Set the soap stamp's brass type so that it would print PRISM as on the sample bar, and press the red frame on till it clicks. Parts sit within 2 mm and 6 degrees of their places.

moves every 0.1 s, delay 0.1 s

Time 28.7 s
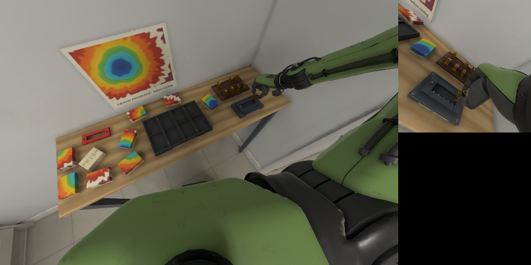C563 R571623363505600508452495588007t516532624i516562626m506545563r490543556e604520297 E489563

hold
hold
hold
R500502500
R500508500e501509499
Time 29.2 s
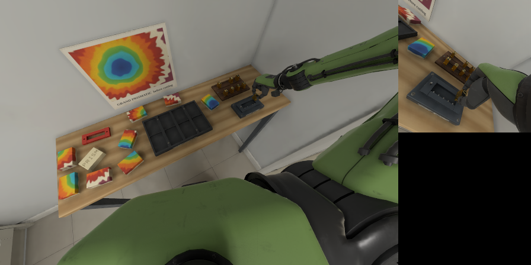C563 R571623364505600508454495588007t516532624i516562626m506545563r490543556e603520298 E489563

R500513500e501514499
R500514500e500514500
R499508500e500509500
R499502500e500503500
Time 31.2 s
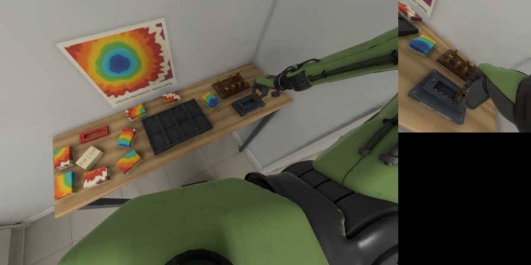C563 R571623363505600508454495588007t516531624i516561625m506545563r490543556e604520297 E489563

hold
hold
R500500500
R500503500e500503500
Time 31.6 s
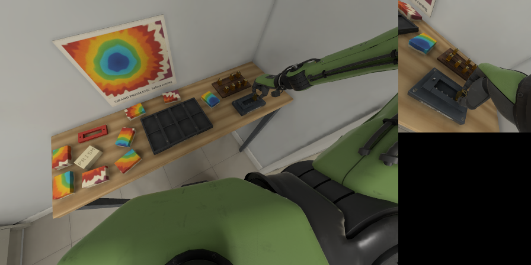C563 R571623363505600508454495588007t516531624i516561625m506545563r490543556e604520297 E489563

R500505500e500506500
R499504500e500505500
hold
hold
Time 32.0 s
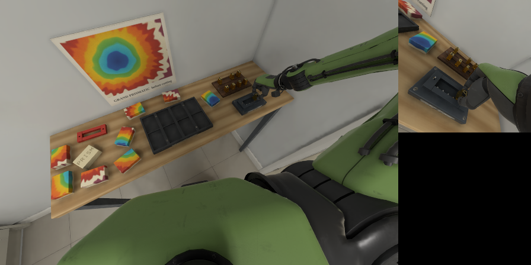C563 R571623363505600508454495588007t516531624i516561625m506545563r490543556e603520298 E489563

hold
Rt501510497i501492497
Rt500504499i500497499
Rt500499500i500501500
Rt500498500i500502500
Rt500497500i500503500
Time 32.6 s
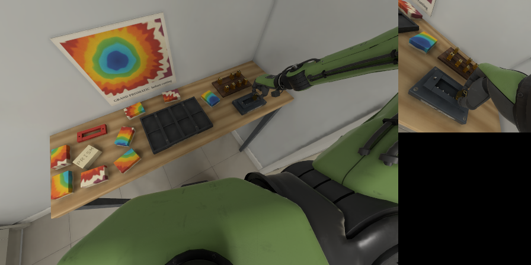C563 R571623363505600508454495588010t516529624i516563625m506545563r490543556e604520298 E489563

Rt500496500i500504500
Rt500496500i500505500m500499503r500498503
Rm500499507r500499505
Ri499503500m500498507r500499505
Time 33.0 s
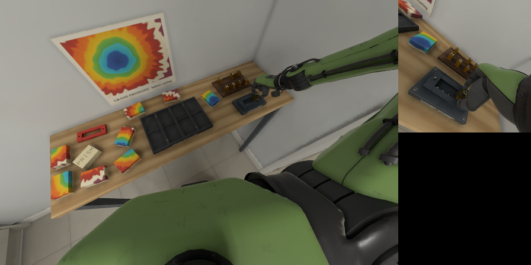C563 R571623363505600508454495588015t516525624i516567625m506544565r490542557e604520298 E489563

Rm500500506r500499506
Rm500500502r500499505
Rm500500502r500499504
Rm500500502r500499502
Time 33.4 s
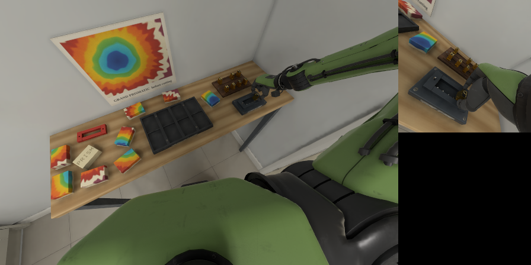C563 R571623363505600508454495588017t516525624i515570625m506543571r490541565e604520297 E489563

R500497500501500502500
R501493500503500503500m500501502
R501488499505499506500
R501485498508499508500
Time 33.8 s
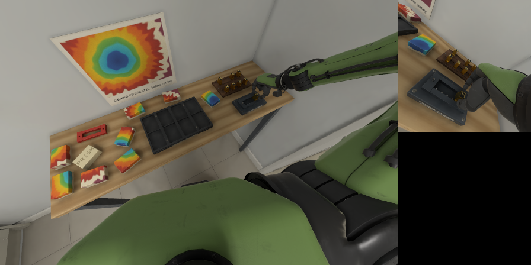C563 R571620363500599512454489588017t516525624i515570625m507543574r490540566e608522293 E489563

R501489499507500506500
R500496499503500503500
R499499500
R499500501
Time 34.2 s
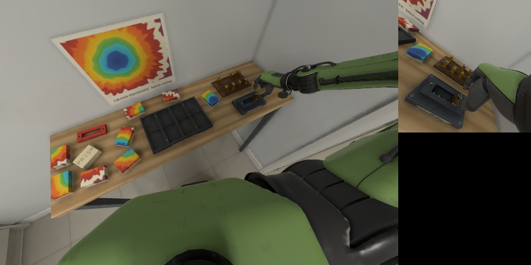C563 R571617363494598518454481587017t516525624i515570625m507544574r490540566e613526287 E489563

hold
B498500506
B493500522
R499499500 B487500541
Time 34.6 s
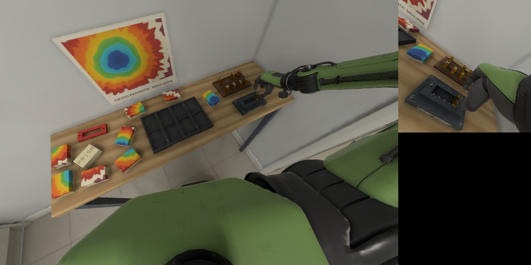C563 R571617363494598518454481587017t516525624i515570625m507544574r490540566e613526287 E489563

B482499555
R498499499 B480499561
B481499559
R500500500 B484499550
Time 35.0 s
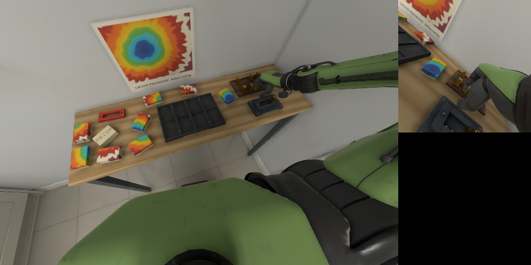C563 R571617363494598518454481587017t516525624i515570625m507544574r490540566e615526286 E489563

B489500534
B496500516
B500500513
R501501501 B500500526
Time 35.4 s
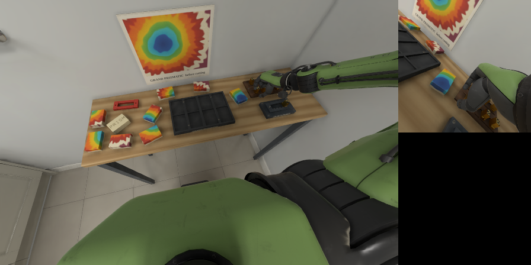C563 R571617364494598518454481587017t516525624i515570625m507544574r490540566e613526287 E489563

B500500539
B500500540
B500500528
hold
